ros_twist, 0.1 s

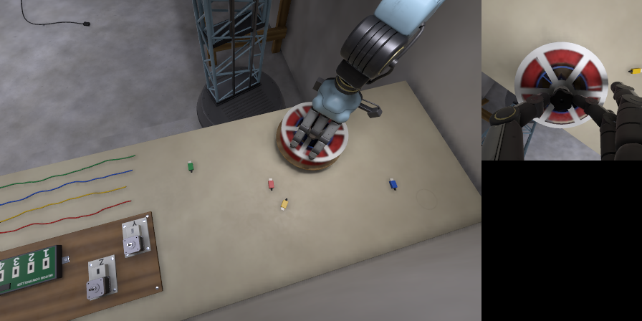R 606 -112 130, 0 -1 -100, 42 -91 1, 41, tips 0 -33 176, 30 98 176, 0 31 178, -30 96 176. Base. Camera 774 -499 726, -29 20 -94, 51 86 2

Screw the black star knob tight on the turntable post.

twist: {linear: {x: 0.000, y: 0.000, z: 0.000}, angular: {x: 0.00, y: 0.00, z: 1.10}}
gripper: {position: 0.050}
thumb: {thumb_x: 0.000, thumb_y: -0.042, thumb_z: 0.000}
index: {index_x: 0.000, index_y: 0.055, index_z: -0.033}
middle: {middle_x: 0.000, middle_y: 0.045, middle_z: 0.004}
ring: {ring_x: 0.000, ring_y: 0.068, ring_z: -0.035}
cmd_vel: {linear: {x: 0.000, y: 0.000}, angular: {z: 0.00}}
